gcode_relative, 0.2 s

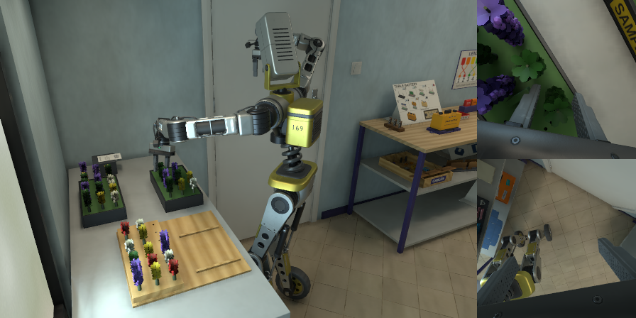R 297 -358 475, 0 0 -100, 0 -100 0, 110. L 516 253 114, -3 26 -96, 100 10 0, 44. Base. Camera -467 1410 839, 41 -81 -41, -89 -45 0

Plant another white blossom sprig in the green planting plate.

T2 G91 G1 X-0.1 Y1.0 Z34.6
